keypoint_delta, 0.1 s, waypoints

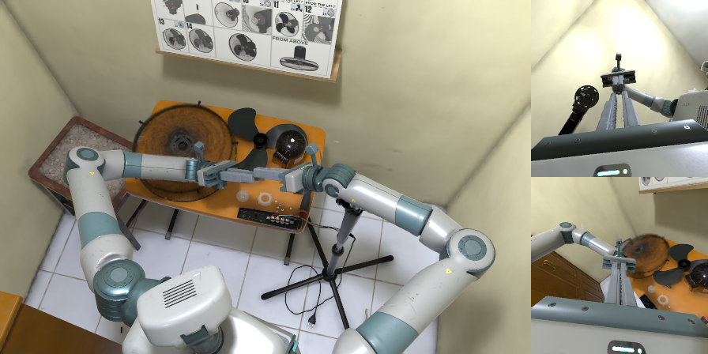R -53 1227 610, -79 50 35, 60 56 57, 1. L -73 1251 606, 79 -50 -35, -61 -55 -57, 13. Base. Camera 2259, -3 90 44, 100 3 0

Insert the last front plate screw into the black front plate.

R499499501498499496504504501 L500501500501502502496496497 B500500500
